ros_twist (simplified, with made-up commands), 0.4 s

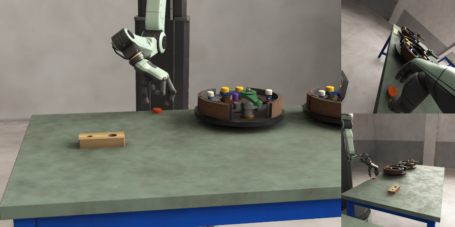R 484 22 868, 0 1 -100, 15 99 1, 62, tips 19 16 148, 31 96 150, 8 96 150, -13 49 80. Base. Camera 2466 185 1349, -96 -5 -26, -6 100 0

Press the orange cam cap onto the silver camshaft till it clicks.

twist: {linear: {x: 0.001, y: -0.002, z: -0.014}, angular: {x: 0.00, y: 0.00, z: 0.00}}
gripper: {position: 0.058}
thumb: {thumb_x: 0.000, thumb_y: 0.008, thumb_z: 0.000}
index: {index_x: -0.001, index_y: -0.008, index_z: 0.000}
middle: {middle_x: 0.000, middle_y: -0.008, middle_z: -0.001}
ring: {ring_x: 0.000, ring_y: 0.000, ring_z: 0.000}
cmd_vel: {linear: {x: 0.000, y: 0.000}, angular: {z: 0.000}}
